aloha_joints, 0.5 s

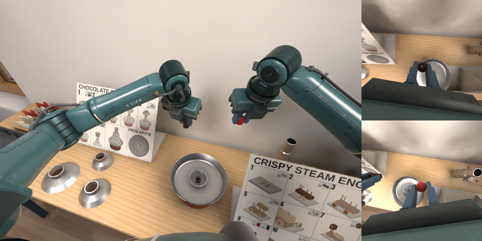R joints 70 18 -59 94 58 -100 -140, 528 -36 1101, 31 13 -94, 37 -93 -1, 24. L joints 62 33 -58 102 -125 95 45, 525 135 1052, 34 -7 -94, -18 -98 0, 20. Torso joints 496. Base. Head 17 41. Camera 110 25 1432, 72 22 -66, 29 -96 0
[1.084, 0.578, -1.013, 1.787, -2.187, 1.664, 0.793, 0.18, 1.222, 0.315, -1.029, 1.635, 1.005, -1.738, -2.435, 0.22, 0.496, 0.000, 0.000, 0.000, 0.299, 0.722]

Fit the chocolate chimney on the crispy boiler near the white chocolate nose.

[1.085, 0.575, -1.015, 1.786, -2.189, 1.665, 0.794, 0.13, 1.221, 0.318, -1.027, 1.637, 1.006, -1.737, -2.436, 0.17, 0.496, 0.000, -0.032, -0.022, 0.298, 0.722]
